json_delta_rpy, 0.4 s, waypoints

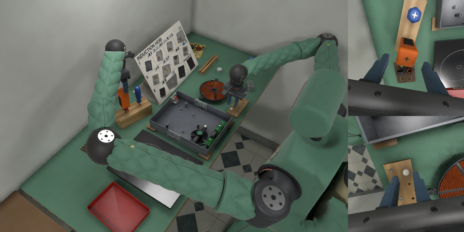R 514 -308 68, 0 1 -100, 99 11 0, 27. L 897 98 253, 0 0 -100, -98 21 0, 64. Base. Camera 2 787 1289, 42 -51 -75, -77 -64 0

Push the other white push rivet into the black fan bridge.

{"right": {"position": {"x": 0.5, "y": -0.7, "z": -36.2}, "rotation": {"roll": -0.2, "pitch": -0.1, "yaw": 0.0}}, "left": {"position": {"x": 0.7, "y": 0.5, "z": -0.8}}, "base": {"forward": -0.1, "left": -0.1, "turn_left": -0.1}}
